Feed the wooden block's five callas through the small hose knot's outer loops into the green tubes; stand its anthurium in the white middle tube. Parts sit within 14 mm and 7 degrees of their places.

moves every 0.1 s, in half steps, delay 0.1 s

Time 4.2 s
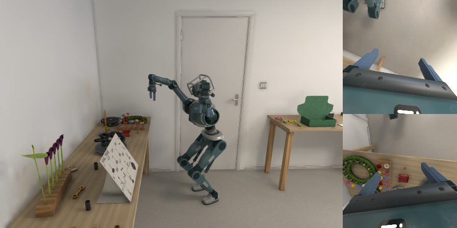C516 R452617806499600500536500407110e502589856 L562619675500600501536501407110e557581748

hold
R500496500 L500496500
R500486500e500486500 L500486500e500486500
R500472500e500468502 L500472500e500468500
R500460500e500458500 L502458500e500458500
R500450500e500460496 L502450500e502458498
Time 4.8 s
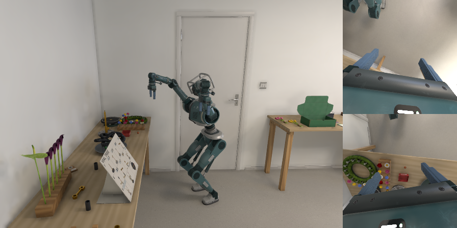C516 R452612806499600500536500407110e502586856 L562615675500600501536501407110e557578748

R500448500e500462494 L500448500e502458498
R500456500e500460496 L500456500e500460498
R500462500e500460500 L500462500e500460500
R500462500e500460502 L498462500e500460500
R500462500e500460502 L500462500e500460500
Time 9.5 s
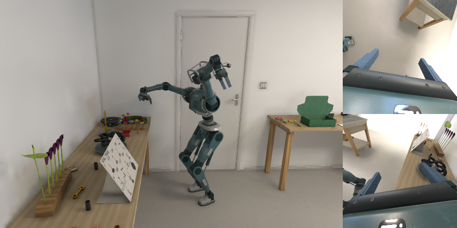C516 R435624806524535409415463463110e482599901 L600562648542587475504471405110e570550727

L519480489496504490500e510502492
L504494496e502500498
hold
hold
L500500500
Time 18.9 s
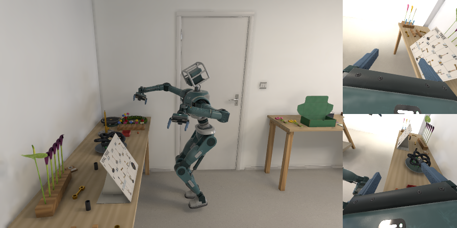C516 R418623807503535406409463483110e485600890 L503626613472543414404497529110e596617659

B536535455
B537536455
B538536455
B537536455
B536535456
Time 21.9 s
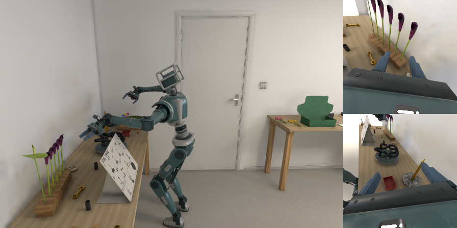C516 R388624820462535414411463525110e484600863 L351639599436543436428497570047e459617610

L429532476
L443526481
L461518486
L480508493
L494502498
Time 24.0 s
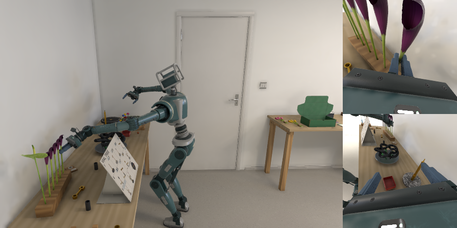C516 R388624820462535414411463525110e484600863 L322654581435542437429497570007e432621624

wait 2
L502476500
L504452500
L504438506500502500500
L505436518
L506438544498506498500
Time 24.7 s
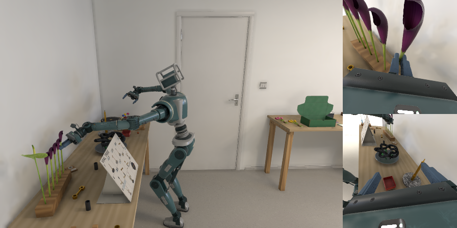C516 R388623820462535414411463525110e484600863 L323646581435542437430497571007e433619623

L508440572496512496500
L509444590496514496500
L511448596496514496500
L511454598496514494500
L509456598496516494500
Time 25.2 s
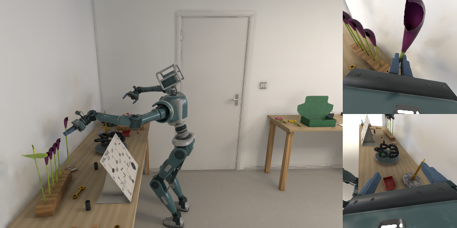C516 R388623820462535414411463525110e484600863 L325629601430542443437501578007e438616620

L509460602496516494500
L509460604498516494500e490486508
L509464604498516494500e483484513
L511466604496516494500e481486515
L511472604496516494500
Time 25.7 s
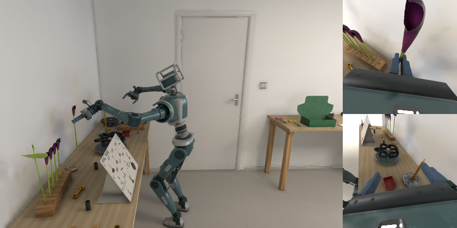C516 R388624820462535414411463525110e484600863 L329618629424544452450507586007e435613622

L511472606498518494500
L511476608498518494500
L511480608496516494500
L511484608496518492500
L511486608498518492500
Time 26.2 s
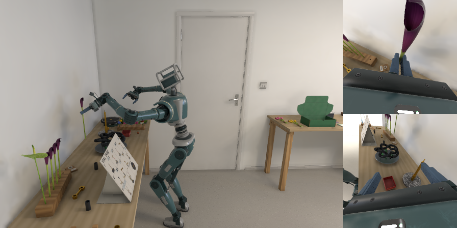C516 R388623820462535414411463525110e484600863 L333611658420547463465514593007e427610628

L514490609498518492500e466478540
L514496609498518492500
L514502609498518492500
L514506611498520492500
L514512609498520490500
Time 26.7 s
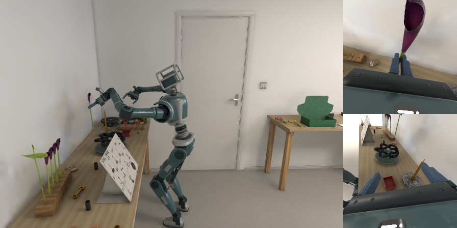C516 R388624820462535414411463525110e484600863 L337609688418552476483518597007e418605640

L515520607498518490500
L515528607498518492500
L513534603498520492500e475496555
L513542597499520490500e479496553
L515544591499518490500e480506549
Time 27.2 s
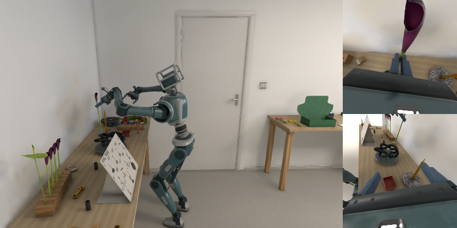C516 R388624820462535414411463525110e484600863 L341615719420559489503522598007e409603656

L512542572500514492500
L509534552500510496500
L505520526500506498500
hold
hold
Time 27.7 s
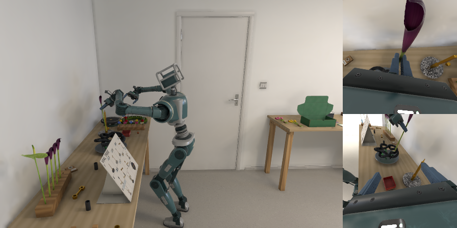C516 R388624820462535414411463525110e484600863 L344625736423563498515522596007e406606665

L484520505498498496500
L471542511494496492500
L476558509488496491500
L490564504485496489500
L498562500485496489500
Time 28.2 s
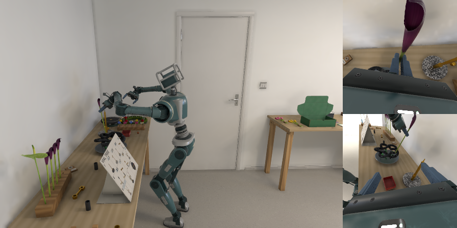C516 R388624820462535414411463525110e484600863 L340633737426567493515526595007e404608670

L500552500488496493500
L502542498490498495500
L502530496494498496500
L506524494
L508524492
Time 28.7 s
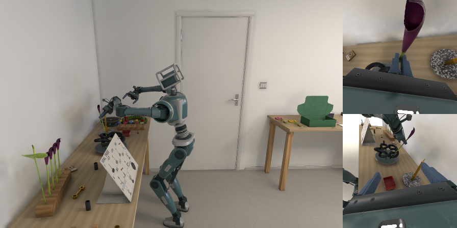C516 R388624820462535414411463525110e484600863 L340646737431571484514535593007e403612675

L509526490
L511530487
L513538483
L515544481
L513538483500500500500
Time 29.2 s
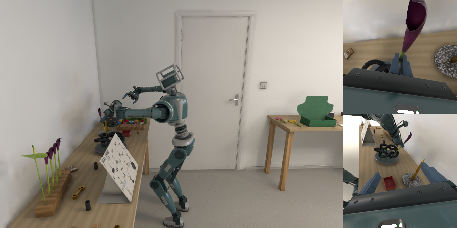C516 R388623820462535414411463525110e484600863 L343655734431571483514535592007e403616671

L509530488
L506516494
hold
hold
hold
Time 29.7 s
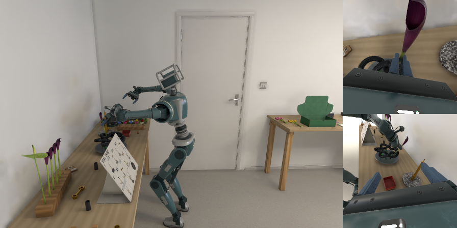C516 R388624820462535414411463525110e484600863 L345661731431571483514536592007e404619668

L500500500500500498527
L502500500
hold
hold
hold
hold
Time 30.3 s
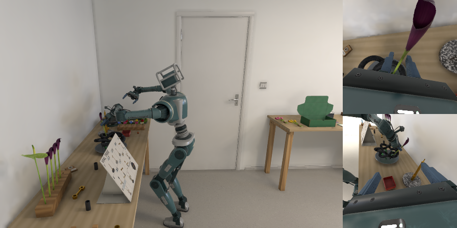C516 R388624820462535414411463525110e484600863 L346661731432571483514536592034e404619668

hold
L500498500
L504496502
L508492502
L512486503
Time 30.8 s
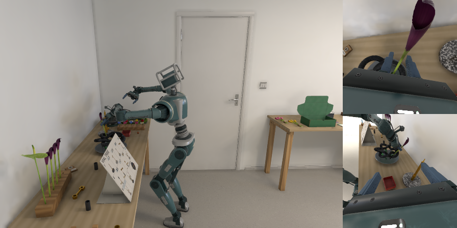C516 R388624820462535414411463525110e484600863 L346661731432571483514536592034e404619668

L518480505
L522474499500498502500
L523466489
L514468463502494504500e510482463
L496478428504490508500e519486441
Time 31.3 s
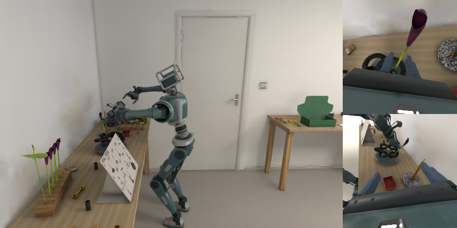C516 R388624820462535414411463525110e484600863 L351654731431570483513536593034e404616666

L483484405504488510500
L479488397504486510500
L479488397507486512500
L479492399507486512500
L477492399506486510500
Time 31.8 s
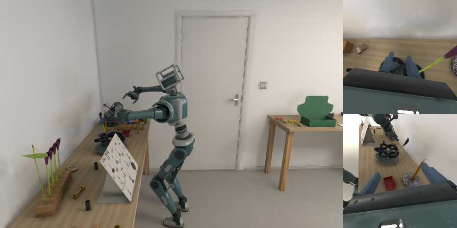C516 R388623820462535414411463525110e484600863 L347649706427565478499531595034e412615647

L477490399506486510500
L479490399507484512500
L479490399509484512500
L479492399508484510500
L479492399508484510500
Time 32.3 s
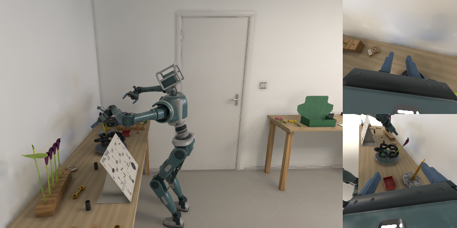C516 R388624820462535414411463525110e484600863 L341647678424559472483523596034e424617631

L479490399509484512500
L479490399511484511500
L479492399510484509500
L479490399510484509500
L481488401512484509500
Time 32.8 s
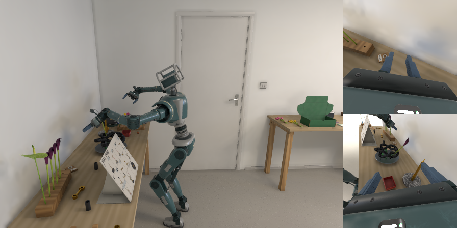C516 R388623820462535414411463525110e484600863 L334644650424555466466512593034e435618622

L483488403512484509500
L486490415510486507500
L489492434508488506500
L492494458506492504500
L497498484
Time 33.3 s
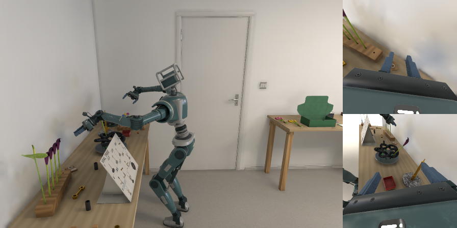C516 R388623820462535414411463525110e484600863 L329641625425553461453499588034e440618618

hold
L500500502
hold
B500502502
B499508507
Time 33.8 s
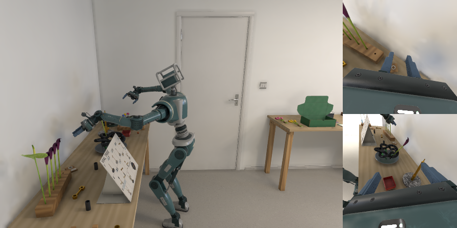C516 R388624820462535414411463525110e484600863 L329641623425553461452497588034e440618618

B498516513
B497523519
B496527523
B496529525
B497528524
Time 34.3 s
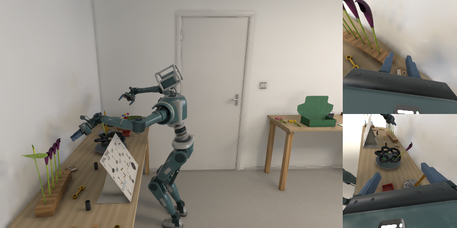C516 R381624800468535412409463519110e475600852 L335641601428553456446497584034e445618605

B497524520
B498517515
B499509508
hold
hold
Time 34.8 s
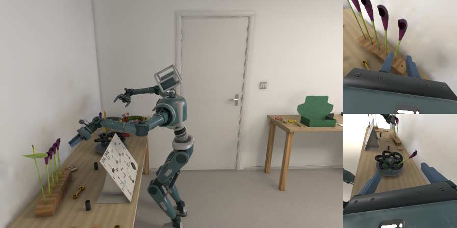C516 R375623783473535410408463513110e465600838 L341641581430553452442497581034e452618590

hold
hold
hold
hold
hold
L487512483
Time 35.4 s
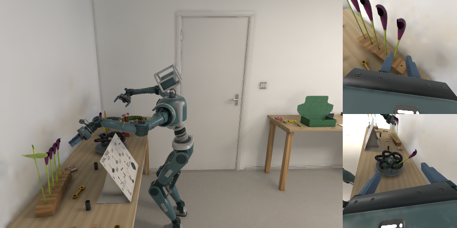C516 R375624784473535410408463514110e466600839 L341641581430553452442497581034e452618590

L472526463498502500489
L460540452
L453544450
L454540456500502500500
L458532464
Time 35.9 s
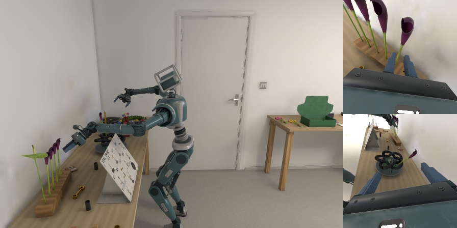C516 R375624783473535410408463514110e466600839 L333649572430553452442498582023e446620593

L467524476
L475518483
L488510491
hold
hold
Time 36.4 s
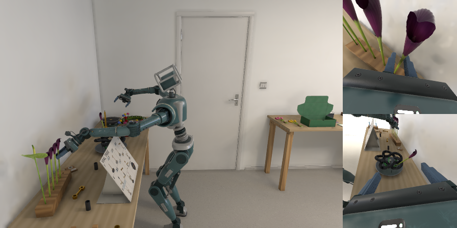C516 R375624783473535410408463514110e466600839 L324655566430553453443498582023e438622598

L500500500500500500485
hold
hold
hold
L502500500498500500497
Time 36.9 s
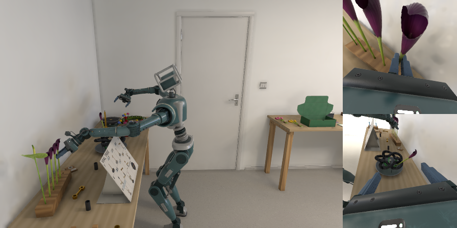C516 R375624783473535410408463514110e466600839 L324655566429553453443498582007e438622598

hold
hold
hold
L502476498500500500509
L502450500
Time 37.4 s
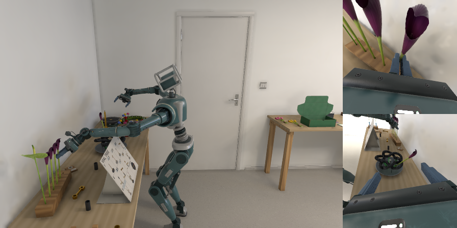C516 R375624783473535410408463514110e466600839 L324655566429552453443497582005e438622598

L504436506
L503434514500500498500
L502432536502502496500
L501432564502504496500
L500432578502504496500
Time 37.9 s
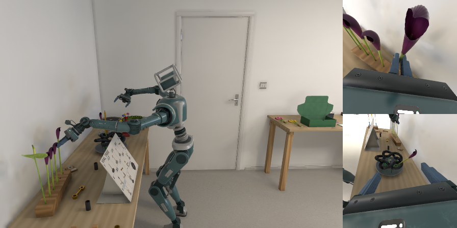C516 R375624783473535410408463514110e466600839 L325637571430554454444498583006e439618598

L498436584502504494500e481474515
L498442588504504494500e479472517
L501444590504506494500
L499448594504506492500
L499452594504506492500
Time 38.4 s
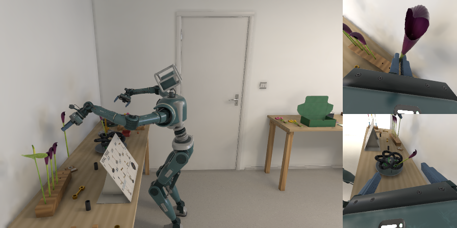C516 R376623783473535410408463514110e466600839 L326620596431559458448500586006e434611601

L499454598504506492500
L499460598504506494500
L499464600504506494500
L499470602504508492500
L499476604504508492500e468472548
